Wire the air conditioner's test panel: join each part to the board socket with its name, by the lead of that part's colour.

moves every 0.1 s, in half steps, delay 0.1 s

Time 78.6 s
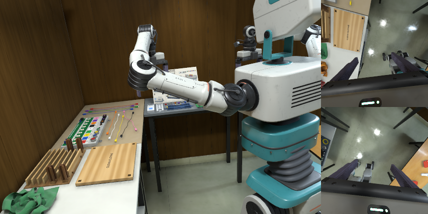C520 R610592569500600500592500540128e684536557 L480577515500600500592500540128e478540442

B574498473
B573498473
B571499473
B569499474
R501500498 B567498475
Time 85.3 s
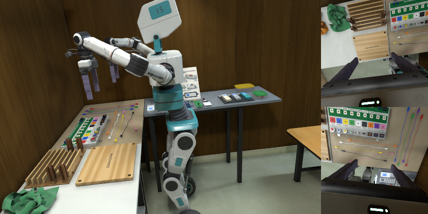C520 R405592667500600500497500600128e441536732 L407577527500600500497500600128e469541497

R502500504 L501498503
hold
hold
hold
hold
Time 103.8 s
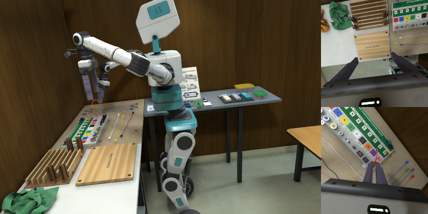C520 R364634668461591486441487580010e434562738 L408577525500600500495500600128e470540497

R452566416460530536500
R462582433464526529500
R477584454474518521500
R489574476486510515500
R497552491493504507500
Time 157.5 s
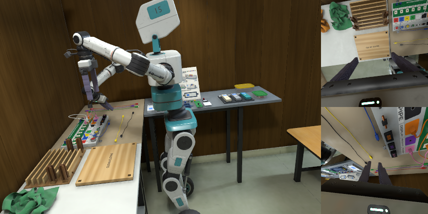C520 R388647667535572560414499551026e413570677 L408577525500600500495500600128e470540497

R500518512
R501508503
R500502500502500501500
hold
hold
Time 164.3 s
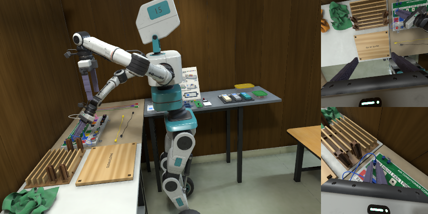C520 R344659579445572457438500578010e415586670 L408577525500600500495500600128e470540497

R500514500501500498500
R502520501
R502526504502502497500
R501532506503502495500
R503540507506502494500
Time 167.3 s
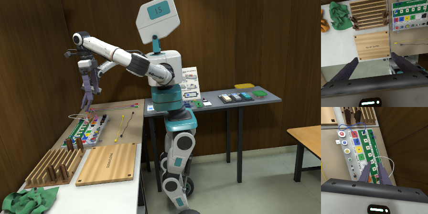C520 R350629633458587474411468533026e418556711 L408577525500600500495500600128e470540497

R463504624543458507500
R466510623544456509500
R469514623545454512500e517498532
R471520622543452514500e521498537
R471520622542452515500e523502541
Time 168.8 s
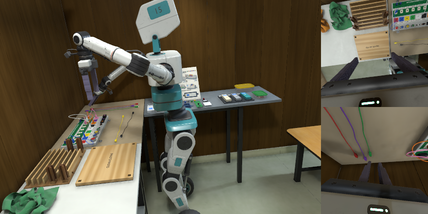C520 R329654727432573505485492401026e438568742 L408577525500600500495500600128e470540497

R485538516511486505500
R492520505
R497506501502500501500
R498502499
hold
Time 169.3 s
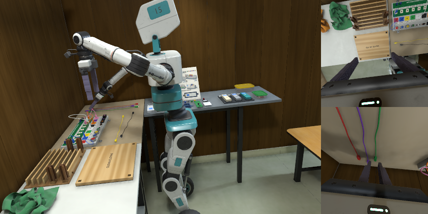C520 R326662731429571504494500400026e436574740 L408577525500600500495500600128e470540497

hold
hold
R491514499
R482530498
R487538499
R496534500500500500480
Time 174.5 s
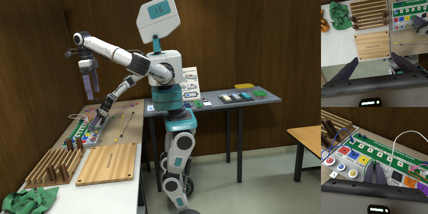C520 R356662616434570473462500592010e424605704 L408577525500600500495500600128e470540497

hold
hold
hold
R504526505503500495500
R502508501501500498516e497496501
R500504500500500500500
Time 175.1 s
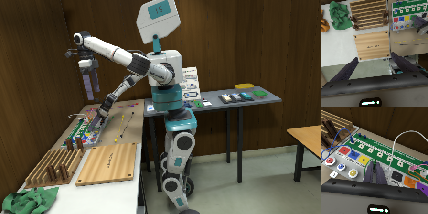C520 R356662616434569472462500592010e424605705 L408577525500600500495500600128e470541497

hold
R500502500
hold
R500500500
R502496501
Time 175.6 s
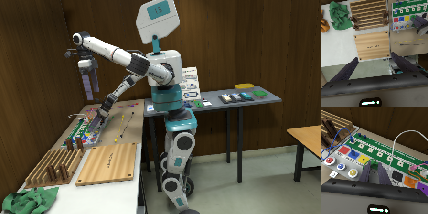C520 R356663616434570472462500592026e424605705 L408577525500600500495500600128e470540497

R513482506501500498500
R526464512504498498500
R548440521509496494500
R568420532516492489500e487444532
R579416539529484485500e479426525
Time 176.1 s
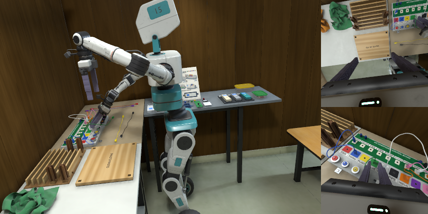C520 R362655618436572474460498592026e423601709 L407577525500600500495500600128e470540497

R583422544542476479500
R582438546554468475500
R577452547563464472500
R568470549569462466500
R559482552572462463503e475428436
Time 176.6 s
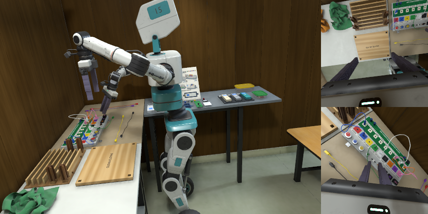C520 R384636630455589494437473573026e417581709 L408577525500600500495500600128e470540497

R549492565568466461500e483408441 Le500500500
R538496582563474457500e493402452
R522502600553488455500e501422472
R505508615541502455500e507440490
R487518623531514456500e506472509
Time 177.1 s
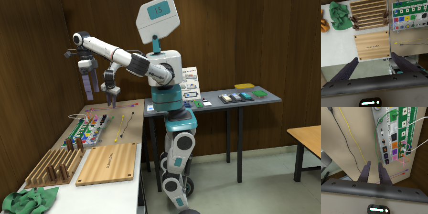C520 R395634650485590540411471534029e414559696 L408577525500600500495500600128e470540497

R479524625523522460500e502494511
R479536622521522464500e498520511
R482542610520518470500e494544506
R491550587516512475500e496548502
R499550561511506483500
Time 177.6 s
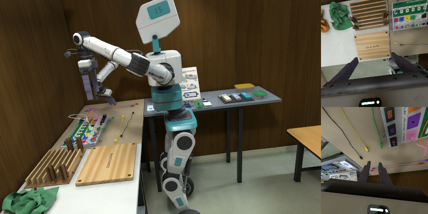C520 R391642682526577558411495545029e414560699 L408577525500600500495500600128e470540497

R503536533507500493500
R503520514504498498500
hold
hold
hold
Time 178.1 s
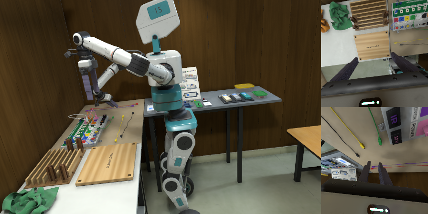C520 R391650692534571562412501547029e414567698 L408577525500600500495500600128e470540497

hold
R494500487500488500500
R484502473500474500500
R471508453502456501500
R465518444502446501497
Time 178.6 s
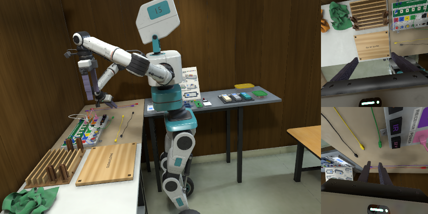C520 R389650688525571566406500535029e413567696 L408577525500600500495500600128e470540497

R475544465500458500500
R489562495499478502500e498528484
R498550511e499522494
R500526507
R501510503498500499500
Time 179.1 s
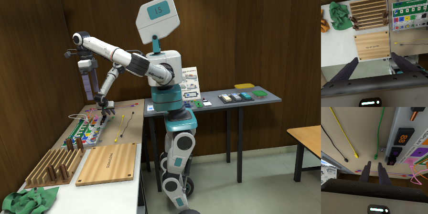C520 R384661682507570571400499510026e412572688 L407577525500600500495500600128e470540497

hold
hold
hold
R500514500
R501530503
R501538503
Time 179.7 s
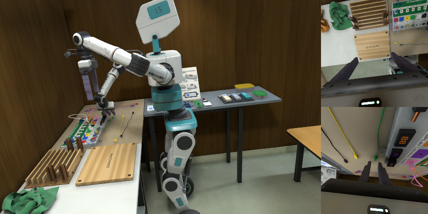C520 R384663682507571570400500510026e412573688 L408577525500600500495500600128e470540497

R500534500499500502480
R501520498
hold
R500506500
hold
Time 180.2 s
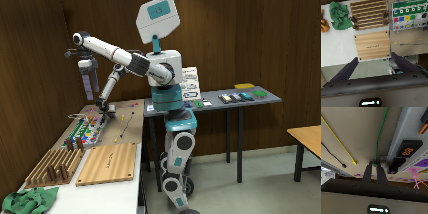C520 R385669683507571571400500510011e413577687 L408577525500600500495500600128e470540497

hold
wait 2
R498486499
R498462496495502504500
R497424486490504508500e499436528 Le500502500
R497396472485508512500e502418530
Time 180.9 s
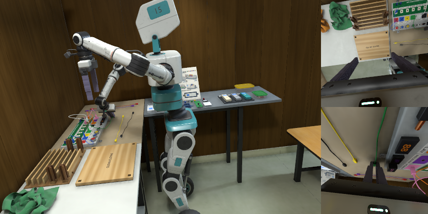C520 R385663682506573569401498511010e412570690 L407577525500600500495500600128e470541497

R491390451477512521500e509416537
R485400435468514527500e514426538
R479422418459516533500e515444536
R472442406453518539500e514460530
R465462399453522539500e510474518
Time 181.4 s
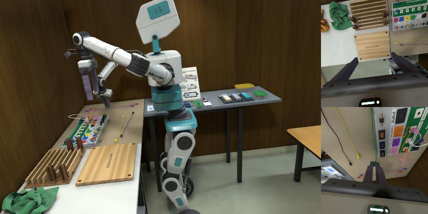C520 R381639667494587548405481523010e415554699 L408577525500600500495500600128e470541497

R458474395453522536500
R452484390452524533500
R447492390453524532500
R443498389456526528500e492516478
R441504388455526526500e490520467
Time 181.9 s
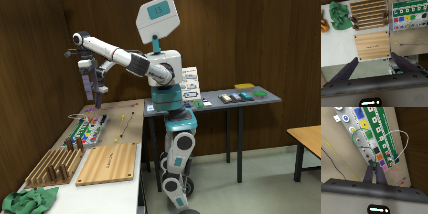C520 R370632639470595512422468554010e416552699 L408577525500600500495500600128e470540497

R438508386456526524500
R435516387455526521500
R435528391456526520500
R436540397458526521500
R444560407463524521500e497566438
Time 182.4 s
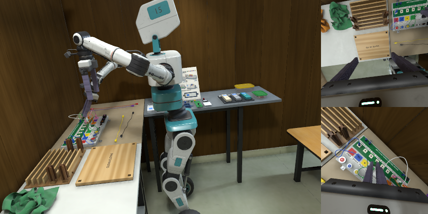C520 R351636605449584483448485584010e412566684 L408577525500600500495500600128e470541497

R454576423466520519500e504570443
R470580450477514514500
R485574476487508509500
R494554491494504506500
R498530499
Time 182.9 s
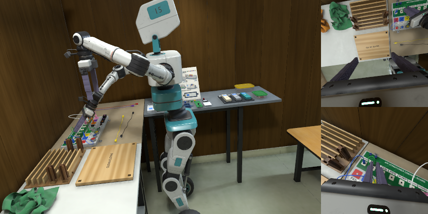C520 R343653591437573474461500592010e414580674 L408577525500600500495500600128e470540497

hold
hold
hold
R500510500
R500518500
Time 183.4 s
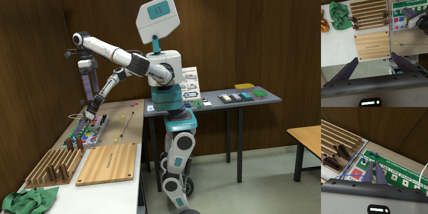C520 R342657590436572473462500592010e414582673 L408577525500600500495500600128e470541497

R502520501
R502516501
R502514501
R502518501501500498500
R501524503502500497500
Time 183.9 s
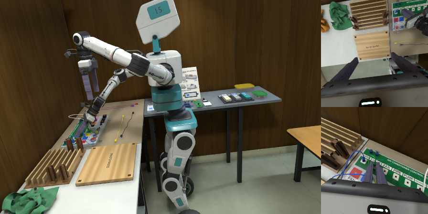C520 R343660590435571473462500592010e415585672 L408577525500600500495500600128e470540497

R502530504502500494500
R504536505
R503538507504502493500
R503540507
hold
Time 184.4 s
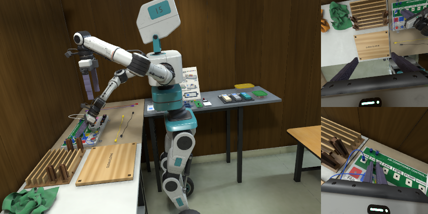C520 R343662590435571473462500592010e415587672 L408576525500600500495500600128e470540497

hold
hold
R502522504502500497500e500500496
R501508503500500500516
R500504500
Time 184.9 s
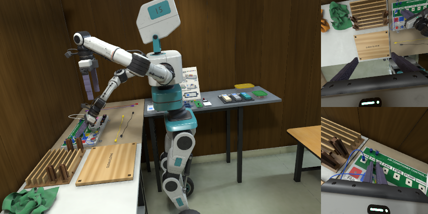C520 R343662590434570473462500592010e415586672 L408577525500600500495500600128e470541497

hold
hold
hold
hold
R502496501
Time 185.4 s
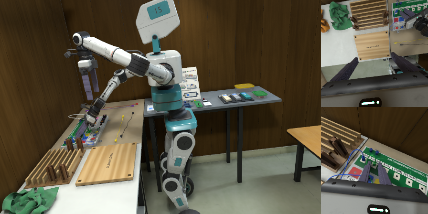C520 R343662591435571474462500593026e415586672 L408577525500600500495500600128e470540497

R513482506502498501500
R524462515504496500500
R537434531510492499500e486442548
R545414548516486501500e487418561
R537410572528478501500
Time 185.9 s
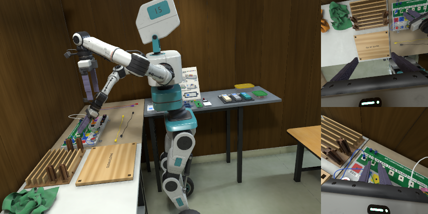C520 R349651595436572474458495590026e413579678 L408577525500600500495500600128e470540497

R521416590536470499500
R499434602544464498500
R477450609550458499500
R461466613553456499500
R451478613555456500500e517458532
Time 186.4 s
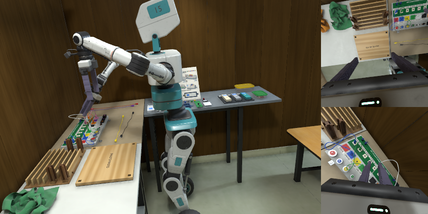C520 R348632624443581485430461559026e415555700 L408577525500600500495500600128e470540496

R446488613555456500500e514472523
R444494613554456501500e511486524
R447498616551454502500e509492527
R452504619551454502500e509498530
R456508619549454501500e512500534
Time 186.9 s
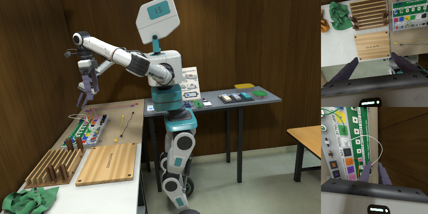C520 R335631652445584500417445508026e418550706 L408577525500600500495500600128e470541497

R461512620547454501500e512510541
R464516622546454503500e516522553
R470522624544454502500e520528558
R475526624541454503500e525536564
R479528625541454503500
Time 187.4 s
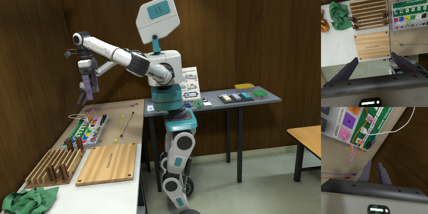C520 R326635686441580511427453451026e422554718 L408577525500600500495500600128e470540497

R484534625539454502500e531536558
R486538624537454502500
R485544623537454502500
R482548620538456503500e522544533
R483556608537460502500
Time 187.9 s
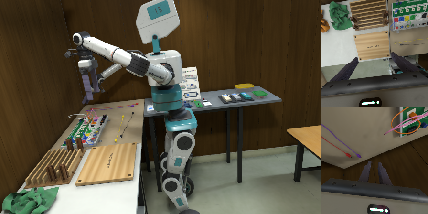C520 R321645719435575512458477412026e430564733 L408577525500600500495500600128e470541497

R482562595532462502500
R482558565525470502500
R484550540519482503500
R487534516511490502500e494534487
R492518505504496500500e500522493
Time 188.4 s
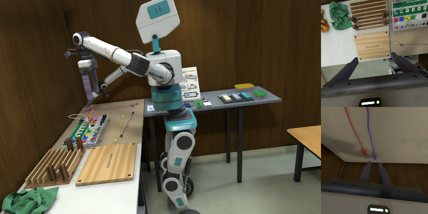C520 R317660739430571511483499401026e430576733 L408577525500600500495500600128e470540497

Re499512497
hold
hold
hold
hold
R493518500
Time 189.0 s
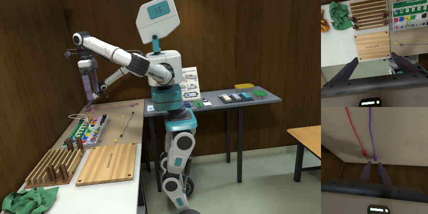C520 R316662739430571511484500401026e430579733 L408577525500600500495500600128e470540497

R487534499500498500500
R488540500
R494532501500500500480
R498518499
R500508500
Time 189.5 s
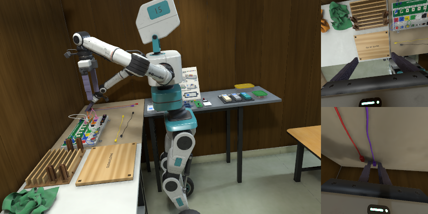C520 R314669739430571511485500401026e428586728 L408577525500600500495500600128e470540497

hold
hold
hold
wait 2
R501490491496502500500
R504468483488508500500
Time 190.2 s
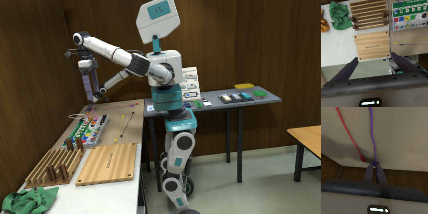C520 R314669739430571511484500401010e428585728 L408577525500600500495500600128e470540497

R510434466475522498500
R520416444459532497500e518428535
R527414422449538498500
R531420408442542498500
R533426397439546499500
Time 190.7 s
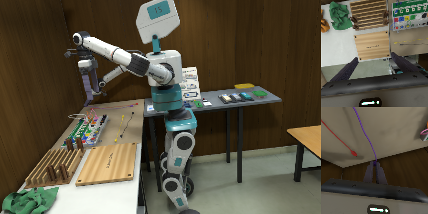C520 R318653727432574506464473411010e431572735 L408577525500600500495500600128e470540497

R535434394437546498500
R534444391438548496500e511478509
R533452390438550493500e503486502
R532462392438550493500e494492494
R531474394439552492500
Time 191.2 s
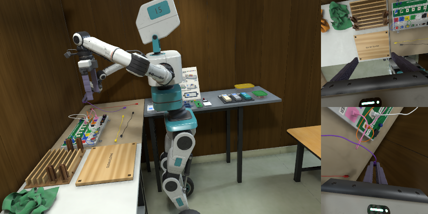C520 R327634696434575492430435469010e434565739 L408577525500600500495500600128e470541497

R529486392438554489500
R525496390438554486500
R524508392439556484500
R523516394437556483500
R523528394437556483500
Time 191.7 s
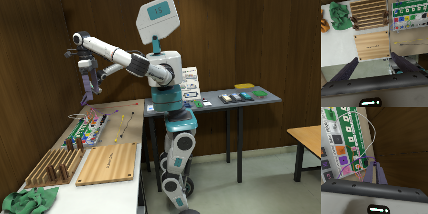C520 R334632669436575483425444536010e430569733 L408577525500600500495500600128e470541497

R521542397439554484500e476548460
R519560408443552485500e479558458
R517576423448546488500e487570461
R512580448462534492500
R507572471474522495500
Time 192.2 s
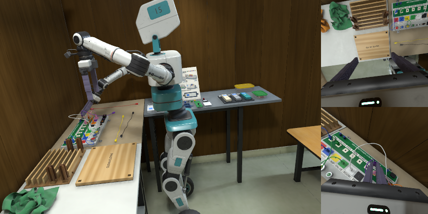C520 R340649642436572474455491589010e424587721 L408577525500600500495500600128e470541497

R503548488487512499500
R501526498496504500500
R500508500
hold
hold
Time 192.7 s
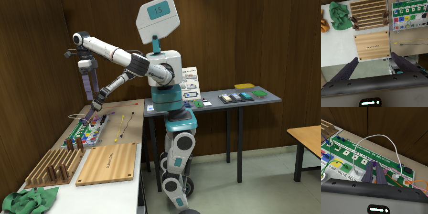C520 R341657639435570473461500592010e424593719 L408577525500600500495500600128e470541497

hold
R497506501
R496512502
R499514502
R500514500
R500516500501502498500
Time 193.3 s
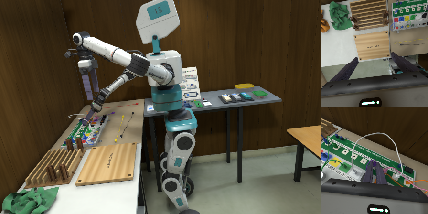C520 R340660640435571473461500592010e425594719 L408577525500600500495500600128e470541497

R502520501
R503530502500500496500
R506540506502500494500
R506544509504502491500
R508552510507502490500
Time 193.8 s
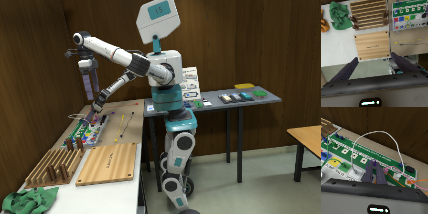C520 R341661639434570472462500592010e425595719 L408577525500600500495500600128e470541497

R508546510
hold
hold
R504524505503500495500e496496495
R499506502501500498516
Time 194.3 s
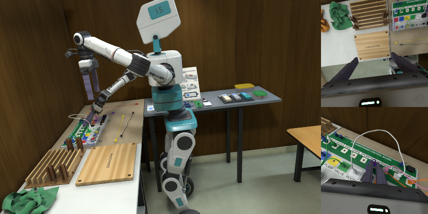C520 R341662639434570473462500592010e425596718 L408577525500600500495500600128e470541497

R499502502500500500500
hold
hold
hold
hold
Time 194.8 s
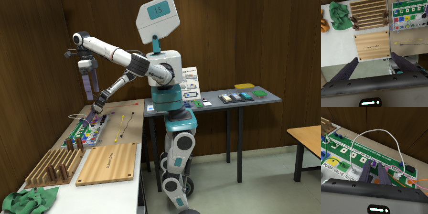C520 R340662640434570473462500592026e425595719 L408577525500600500495500600128e470541497

R503496499
R512482503501500498500
R527464510503498495500
R547438519509492489500
R562418526518488483500
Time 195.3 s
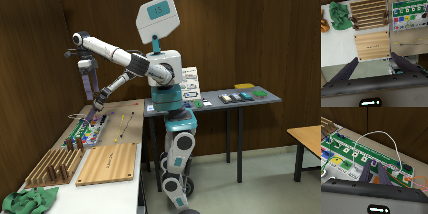C520 R345657641436572474461499592026e425593721 L407577525500600500495500600128e470540497

R566416531530480472500
R565426532540470459500
R555444529548464452500
R547460523551460447500
R540472526552460445500
